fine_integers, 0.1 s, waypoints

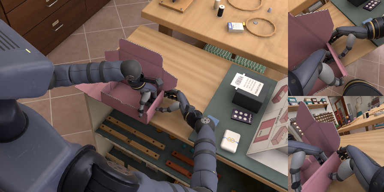R 578 -94 843, -19 89 -42, 94 29 18, 62, tips 15 8 124, 21 85 125, 4 85 125, -13 85 121, -27 87 109. L 509 -73 846, -37 -19 -91, -93 6 37, 71, tips 13 -1 124, 17 -89 125, 4 -86 125, -13 -85 121, -28 -87 109. Base. Camera -100 -395 1800, 54 30 -78, 52 -86 3
57768,-9397,84326,-11790,-17983,-9608,6230,1461,780,12439,2084,8529,12505,381,8492,12506,-1283,8525,12146,-2715,8725,10915,50883,-7289,84579,19004,-19458,-1735,7118,1293,-137,12405,1716,-8877,12541,371,-8633,12533,-1251,-8538,12134,-2772,-8655,10928,0,0,0

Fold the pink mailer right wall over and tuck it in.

57408,-8657,84229,-11600,-17998,-9595,4712,1969,1561,12443,2158,7522,12461,388,8403,12508,-1280,8539,12148,-2715,8721,10917,50753,-7831,84164,18378,-18913,-3201,5438,1503,-1201,12501,2115,-8613,12627,371,-8674,12532,-1254,-8519,12133,-2780,-8658,10926,-52,1,-1
